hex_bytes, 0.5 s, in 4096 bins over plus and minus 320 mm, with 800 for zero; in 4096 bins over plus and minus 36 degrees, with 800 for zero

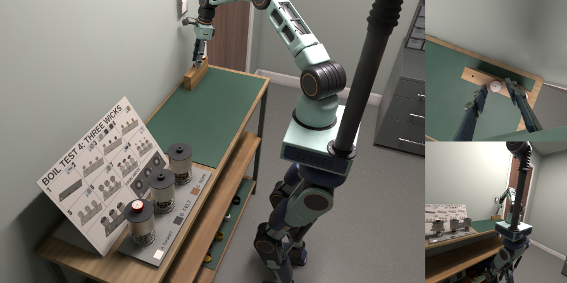R -69 895 1553, -20 98 -6, -23 1 97, 49. Base. Camera 1004, 0 67 74, 100 0 0

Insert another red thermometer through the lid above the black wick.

7FF7FD80C800800800D29800800800
